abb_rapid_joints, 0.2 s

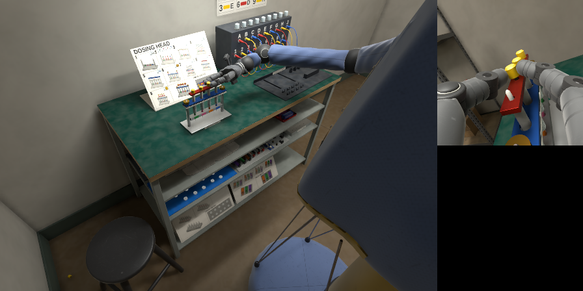R joints 47 48 -56 100 -35 45 169, 718 -33 982, -14 99 1, 87 12 -49, 28, tips 0 -14 177, 15 17 177, -15 57 178. Torso joints 669. Base. Camera 26 554 1474, 54 -49 -68, -67 -74 -1
MoveAbsJ [46.8,47.8,-56.0,100.5,-35.2,45.1,168.9], vmax, fine, tool0;
g_MoveTo 27.9;
Set_thumb [0.0,-13.6,177.0];
Set_index [15.2,17.0,177.4];
Set_middle [-15.2,56.7,178.3];
Set_torso [668.8];
Set_base [0.0,0.0,0.0];

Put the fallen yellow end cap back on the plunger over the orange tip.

MoveAbsJ [46.7,47.8,-56.1,100.3,-35.2,45.2,168.7], vmax, fine, tool0;
g_MoveTo 12.9;
Set_thumb [0.0,-10.5,175.7];
Set_index [15.2,13.0,176.1];
Set_middle [-15.2,57.0,178.3];
